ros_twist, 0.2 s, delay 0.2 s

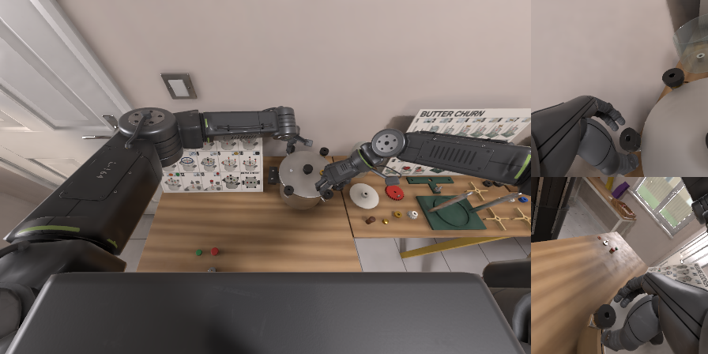R 384 -205 183, 1 1 -100, -18 98 0, 42, tips 12 12 105, 20 67 106, 5 67 105, -8 34 55, -18 33 50. L 567 -97 182, 0 0 -100, -92 39 0, 43, tips 13 -12 104, 20 -67 105, 5 -67 105, -8 -34 55, -18 -33 50. Base. Head 0 58. Camera 123 -2 676, 53 0 -85, 0 -100 0

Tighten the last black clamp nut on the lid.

right_twist: {linear: {x: 0.222, y: -0.022, z: 0.008}, angular: {x: 0.02, y: 0.01, z: 0.20}}
right_gripper: {position: 0.042}
right_thumb: {thumb_x: 0.000, thumb_y: 0.000, thumb_z: 0.000}
right_index: {index_x: 0.000, index_y: 0.000, index_z: 0.000}
right_middle: {middle_x: 0.000, middle_y: 0.000, middle_z: 0.000}
right_ring: {ring_x: 0.000, ring_y: 0.000, ring_z: 0.000}
right_little: {little_x: 0.000, little_y: 0.000, little_z: 0.000}
left_twist: {linear: {x: -0.215, y: 0.026, z: 0.008}, angular: {x: 0.00, y: -0.01, z: 0.17}}
left_gripper: {position: 0.043}
left_thumb: {thumb_x: 0.000, thumb_y: 0.000, thumb_z: 0.000}
left_index: {index_x: 0.000, index_y: 0.000, index_z: 0.000}
left_middle: {middle_x: 0.000, middle_y: 0.000, middle_z: 0.000}
left_ring: {ring_x: 0.000, ring_y: 0.000, ring_z: 0.000}
left_little: {little_x: 0.000, little_y: 0.000, little_z: 0.000}
cmd_vel: {linear: {x: 0.000, y: 0.000}, angular: {z: 0.00}}
head: {pan: 0.00, tilt: 0.00}
